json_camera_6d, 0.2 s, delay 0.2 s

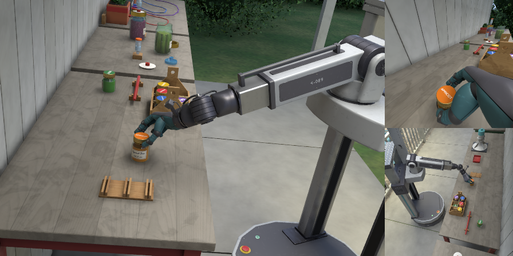R -157 31 1326, -70 71 10, -35 -46 82, 59, tips 15 11 122, 23 84 123, 7 85 123, -8 31 78, -18 32 70. Base. Camera 1523, 12 -88 -45
{"arm": {"position": [-0.157, 0.031, 1.326], "rotation": [-0.625, -0.534, -0.569, -0.351, -0.458, 0.816], "gripper": 0.059, "thumb": [0.015, 0.011, 0.122], "index": [0.023, 0.084, 0.123], "middle": [0.007, 0.085, 0.123], "ring": [-0.008, 0.031, 0.078], "little": [-0.018, 0.032, 0.070]}, "base": [0.000, 0.000, 0.000]}

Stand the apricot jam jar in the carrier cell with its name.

{"arm": {"position": [-0.157, 0.030, 1.327], "rotation": [-0.625, -0.535, -0.569, -0.352, -0.458, 0.817], "gripper": 0.051, "thumb": [0.015, 0.015, 0.122], "index": [0.023, 0.080, 0.123], "middle": [0.007, 0.080, 0.123], "ring": [-0.009, 0.031, 0.077], "little": [-0.018, 0.032, 0.071]}, "base": [0.000, 0.000, 0.000]}
